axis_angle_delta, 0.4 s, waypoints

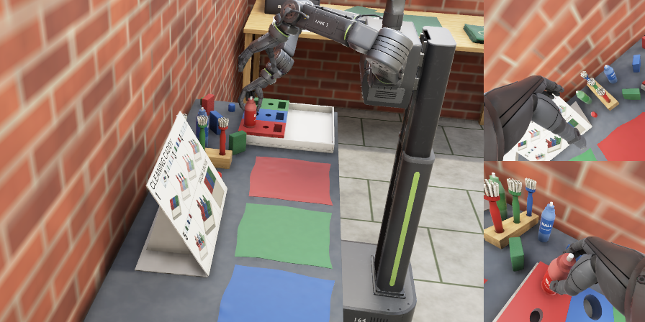R 505 28 122, -1 33 -94, 100 2 -1, 37, tips 14 14 105, 20 63 105, 5 64 105, -9 36 47, -18 35 43. L 455 315 386, 0 0 -100, -100 0 0, 81, tips 13 10 103, 18 -89 104, 3 -90 105, -11 -90 102, -24 -88 86. Base. Camera 292 1920 996, 11 -86 -50, -99 -15 4

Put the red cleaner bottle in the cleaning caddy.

right position: -0.1 0.0 -0.1; rotation: 0.90 -0.43 0.01 0.9; gripper: 4.2; thumb: 0.0 -0.3 0.0; index: 0.0 0.3 0.0; middle: 0.0 0.3 0.0; ring: 0.0 0.0 0.0; little: 0.0 0.0 0.0
left position: 0.0 0.0 0.0; rotation: 0.56 -0.81 -0.16 0.1
base: 0.0 0.0 0.0
